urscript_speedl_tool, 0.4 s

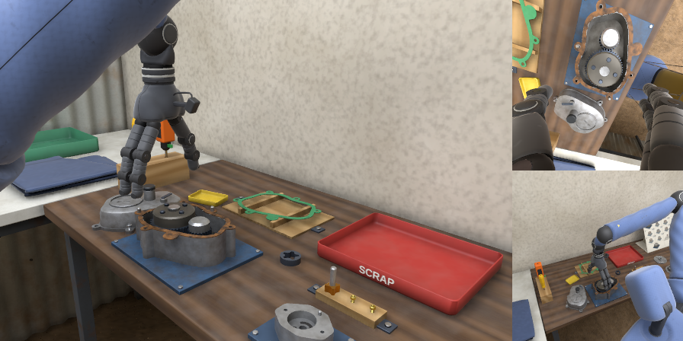R -181 269 814, -1 100 0, -51 0 -86, 152, tips 0 -91 176, 15 89 178, -15 89 178. Camera 1238, 0 31 95, 100 0 0

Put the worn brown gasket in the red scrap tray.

speedl(in_tool([0.072, 0.029, 0.084, 0.02, 0.02, 0.49]), a=5)
rq_move(0)
set_thumb([0.000, 0.000, 0.000])
set_index([0.000, 0.000, 0.000])
set_middle([0.000, 0.000, 0.000])
